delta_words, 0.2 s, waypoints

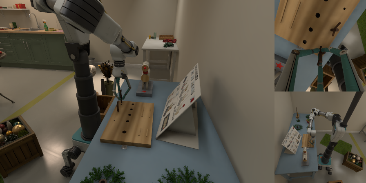R -93 465 803, 1 100 1, -99 1 14, 5, tips 0 -8 199, 8 5 199, -9 5 199. Base. Camera 511, 0 46 89, 100 -1 0

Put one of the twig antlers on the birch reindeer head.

R right 14 up 41 away 27 tipright 3 close 5t500505498i493496497m505497498 B500500500
